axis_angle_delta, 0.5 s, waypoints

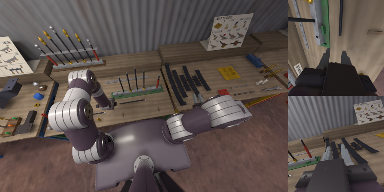R 292 -495 235, 99 -15 0, -15 -99 1, 32. L 423 185 105, 47 -1 -88, -87 18 -46, 38. Base. Camera 5 -14 907, 48 -9 -87, -19 -98 0

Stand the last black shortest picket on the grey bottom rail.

right position: 0.0 0.1 0.0
left position: -2.9 19.8 -0.1; rotation: -0.02 0.95 0.30 28.0
base: 0.0 0.0 0.0
